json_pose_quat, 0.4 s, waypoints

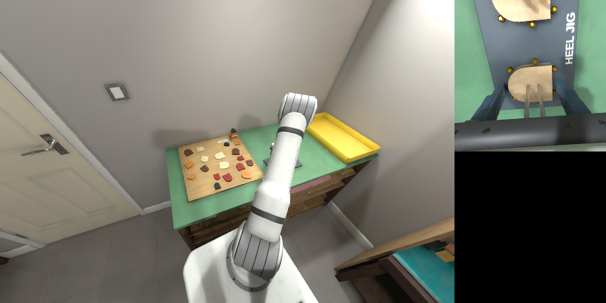R 453 -436 841, 1 0 -100, -100 8 -1, 76. Base. Head -25 45. Camera -2 116 1578, 64 -30 -71, -42 -91 0
{"arm": {"position": [0.453, -0.436, 0.841], "rotation": [0.002, -0.676, 0.736, -0.003], "gripper": 0.076}, "base": [0.000, 0.000, 0.000], "head": [-0.434, 0.785]}

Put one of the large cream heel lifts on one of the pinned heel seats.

{"arm": {"position": [0.495, -0.340, 0.858], "rotation": [0.001, -0.805, 0.593, -0.001]}, "head": [-0.435, 0.785]}
